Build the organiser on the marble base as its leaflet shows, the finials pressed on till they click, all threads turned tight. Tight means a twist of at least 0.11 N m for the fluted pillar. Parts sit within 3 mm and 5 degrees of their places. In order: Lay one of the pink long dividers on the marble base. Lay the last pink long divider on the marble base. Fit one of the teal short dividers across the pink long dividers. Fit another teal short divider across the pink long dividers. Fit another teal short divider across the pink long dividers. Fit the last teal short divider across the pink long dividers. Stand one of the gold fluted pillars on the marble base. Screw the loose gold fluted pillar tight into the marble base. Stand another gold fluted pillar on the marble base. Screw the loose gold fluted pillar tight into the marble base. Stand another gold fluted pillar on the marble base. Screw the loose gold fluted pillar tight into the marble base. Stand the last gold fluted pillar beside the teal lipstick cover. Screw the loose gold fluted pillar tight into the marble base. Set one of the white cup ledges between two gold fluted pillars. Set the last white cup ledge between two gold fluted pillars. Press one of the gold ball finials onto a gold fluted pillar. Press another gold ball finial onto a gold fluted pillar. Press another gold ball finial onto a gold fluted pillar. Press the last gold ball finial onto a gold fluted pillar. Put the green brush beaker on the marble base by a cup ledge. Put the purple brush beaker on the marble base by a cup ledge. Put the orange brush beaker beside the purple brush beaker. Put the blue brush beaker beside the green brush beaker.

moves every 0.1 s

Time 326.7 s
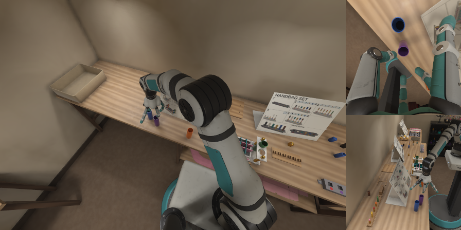C556 R472671373501600500593499464060t500462647i605466636m522531647r478530647l389464631e521557299

hold
hold
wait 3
R501498498
hold
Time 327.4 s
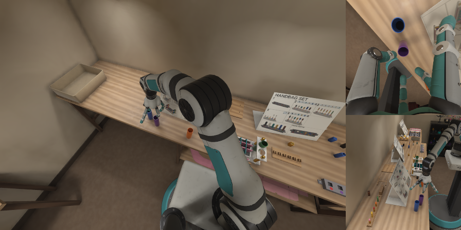C556 R472671373501600500593500464060t500462647i605466636m522531647r478530647l389464631e521557299

hold
R501499499
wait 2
R500509499
R500521500
R499532501500500501500
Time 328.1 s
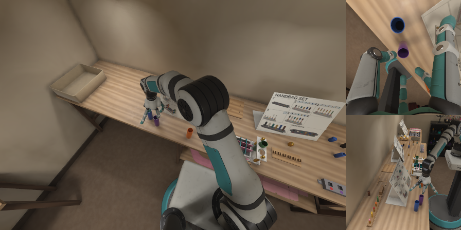C556 R472676373501600500593499464060t500462647i605466636m522531647r478530647l389464631e520560301

R499536502
R500533501
R500526499
R500520498
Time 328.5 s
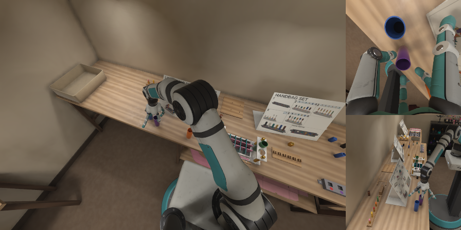C556 R471690374500600500593500464060t500462647i605466636m522531647r478530647l389464631e517567305

R501515498
R501508499500500500500
R501502499
hold
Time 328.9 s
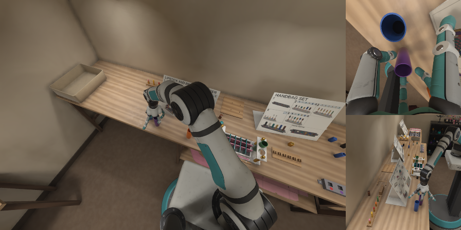C556 R471695374500600500593500464060t500462647i605466636m522531647r478530647l389464631e516569307

hold
Rt500502500i507498493m499498500r501499500l498499498
Rt500505500m497496500r503496500
Rm497496500
Rt500505500m497496500r503496500
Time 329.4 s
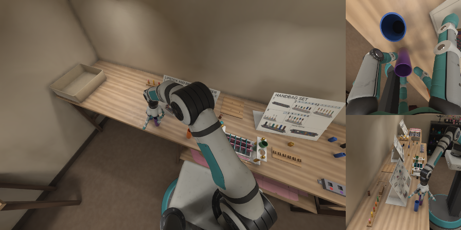C556 R471695374500600500593500464051t500467647i608465634m520528647r480527647l389464631e516569307

Rt500505500m497496500r503496500
Rt500505500m497496500r503496500
Rt500505500m497496500r503496500
Rt500505500m497496500r503496500
